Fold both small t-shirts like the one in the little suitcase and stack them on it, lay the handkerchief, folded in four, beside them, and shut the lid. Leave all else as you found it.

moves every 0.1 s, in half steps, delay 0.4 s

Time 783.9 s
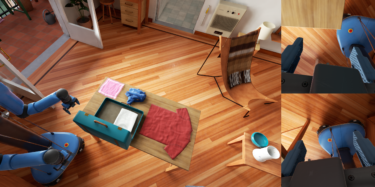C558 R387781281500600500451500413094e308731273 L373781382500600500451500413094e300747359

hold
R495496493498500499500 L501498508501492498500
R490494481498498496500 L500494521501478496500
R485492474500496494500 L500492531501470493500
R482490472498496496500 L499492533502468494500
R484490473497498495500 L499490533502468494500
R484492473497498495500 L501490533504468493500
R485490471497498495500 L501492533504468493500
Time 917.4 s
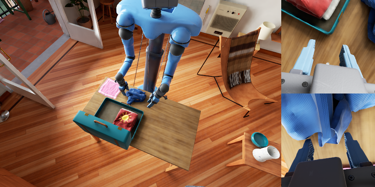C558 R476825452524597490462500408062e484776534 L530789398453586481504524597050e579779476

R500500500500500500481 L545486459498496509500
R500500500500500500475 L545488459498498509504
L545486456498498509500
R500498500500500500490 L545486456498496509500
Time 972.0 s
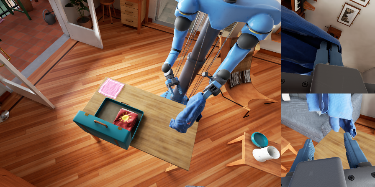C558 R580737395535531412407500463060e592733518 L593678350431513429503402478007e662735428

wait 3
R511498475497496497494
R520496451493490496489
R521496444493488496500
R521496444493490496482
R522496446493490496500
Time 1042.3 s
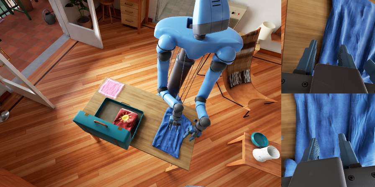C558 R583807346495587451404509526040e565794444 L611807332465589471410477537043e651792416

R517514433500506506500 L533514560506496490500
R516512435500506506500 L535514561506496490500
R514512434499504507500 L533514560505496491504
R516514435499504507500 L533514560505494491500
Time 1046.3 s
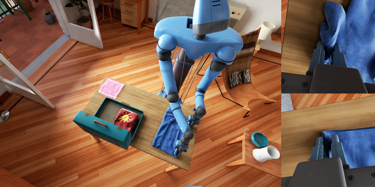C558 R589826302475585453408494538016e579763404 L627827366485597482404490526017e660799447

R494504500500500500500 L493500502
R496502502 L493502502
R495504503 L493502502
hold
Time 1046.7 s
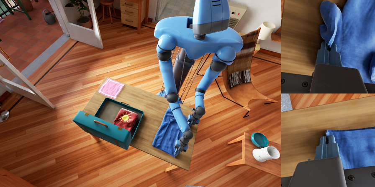C558 R588826303475585453408493538004e578764405 L625827367485597482404490526004e660799447

hold
hold
hold
hold
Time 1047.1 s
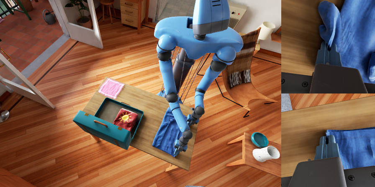C558 R587826303475585453408494538004e577765406 L624827368485597482404490526004e660799447

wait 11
R508500496 L505498497
R516498493 L512494495
R522496490 L515492494
R521492491 L515490494497502500500
R512486495498498496500 L508480496493502499500
R503480500496496492500 L497472500490502497500
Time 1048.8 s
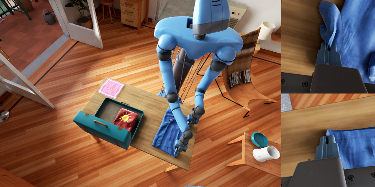C558 R588826303475585453408493538004e578765405 L625827367485597482404490526004e660799447

R493476505496496492500 L488466505490502497500
R488472505496496492500 L482462509490502497500
R481474507496496492500 L475462511488502495500
R477476509496496492500 L468466513491502495500
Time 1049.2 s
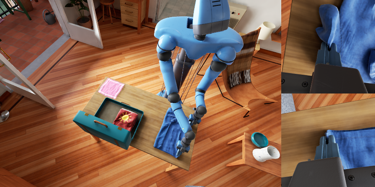C558 R591824301477585452407496537004e580761403 L627823366485597479404491527004e660799447

R473480511496494492500 L460470516492502494500
R469484515498494490500 L453474518492500494500
R465492517496496489500 L449484520494500495500
R463496516495494490500 L448494521494502495500
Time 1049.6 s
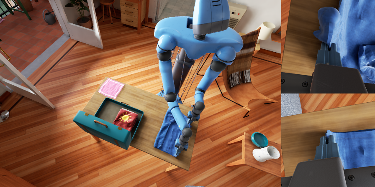C558 R588818302484585449406502534004e575769408 L622815368488595471404497529004e660799448

R464502514495494490500 L449502523495502493500
R467508514496494489500 L452510520496502492500
R471516512496494489500 L460520516498502493500
R475520511496494489500 L466524513498500493500
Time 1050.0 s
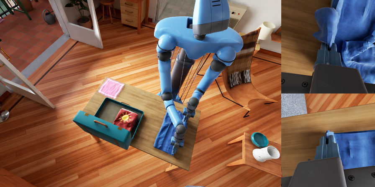C558 R581815306493584446405511530004e569776414 L612811372492594466405503530004e658799446

R481520507496494489500 L473526511499500492500
R488520505496494489500 L479528509499502492500
R492522504496494489500 L488528505499502492500
R496518502496494489500 L495524503501502490500
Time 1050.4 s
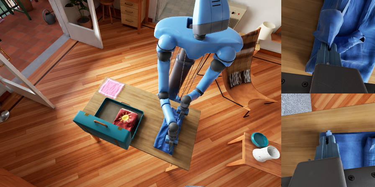C558 R574818309502582443405519525003e563781420 L602814377498593464405510531004e655798445

R499508502496496492500 L499512502
hold
hold
R500500500
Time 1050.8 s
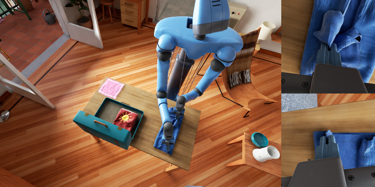C558 R571822310512580441406528520003e559784423 L598820378504593463406517531004e654798444

R500500500
hold
L500500500
hold
hold
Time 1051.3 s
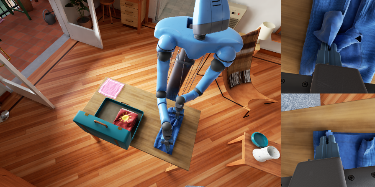C558 R571823310514579441407531518003e558785424 L598821378505593463407518532004e653798444

R496500502500500500514 L496502502502500501513
R493500502 L493502502
R495500503 L493502502500502503500
R495500503503500500516 L495500503500502503515
R496500502 L496500502500500503500
R494500500 L496500502502500504500
R488502505 L490500505503502505500
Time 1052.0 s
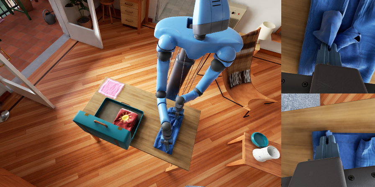C558 R570823310514579441407531518003e558785425 L597821378504593464407517532008e653798444

R479500509503500500500 L484500507502502507500
R478500510 L479500509504504508500
R479498509 L479500509505504510500
R478500508502502501500 L481498507504504511500
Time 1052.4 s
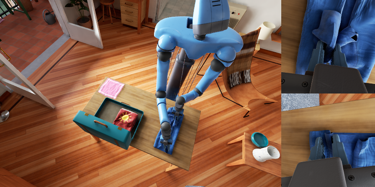C558 R569823311514580442407530518019e558785424 L596821379501594465407514533019e653798444

R478498508502502501503 L484496507502504510503
R482486509503502503500 L489486507501502508500
R488474508 L496476505501502508500
R493480505 L500482503500502506500
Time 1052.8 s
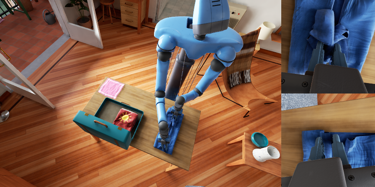C558 R564823313514581443407530519019e556785426 L591821381494594468407507536019e653798444

hold
hold
hold
hold
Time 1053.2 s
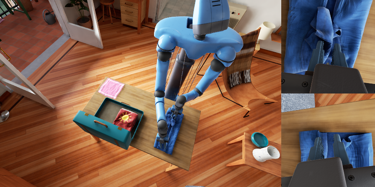C558 R561820314513582444406529521022e555786426 L590818382487594469407500538021e654798444

R500498500
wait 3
R500494500 L500494500
R500482500e500482500 L500480500e500482500
R500468500e502464501 L500466500e502464501
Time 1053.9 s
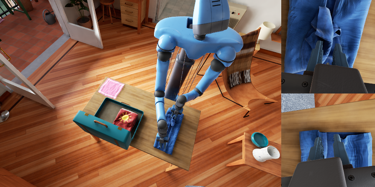C558 R561820314513582444406529521022e555786426 L590818382487594469407500538022e654798444

R502462501e502458501 L500462500e502458501
R500466503e502466501 L502468501e502466501
R500480500e500480500 L500480500e502480501
hold
hold
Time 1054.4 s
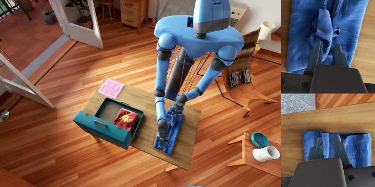C558 R561815314513582444406529521022e555782426 L590813382487594469407500538022e654794444

L500500500
hold
R500498503499500502503 L500498500500500500503
R503498521500494506500 L506500502498510499500
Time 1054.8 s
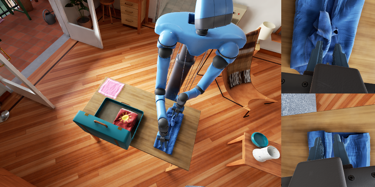C558 R561811315513582444406529521022e555777426 L590809382487594469407500538022e654789444

R510500550502482513506 L517502504497524497506
R516498568504474517500 L523502507497532495500
R517498572503472518503 L523502507497534495503
R516498571503472518500 L523502507497532495500
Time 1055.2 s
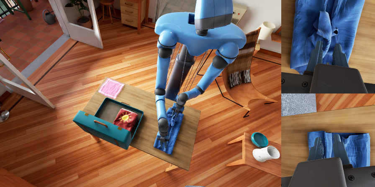C558 R561811315512582444406528521022e555777426 L590809382487594469407500538022e654789444

R515500573504472517503 L523504507497532495503
R513500571504472517500 L525504505497534495500
R514500570503472518503 L525502505497534495503
R516498571503474518500 L525502505497534495500
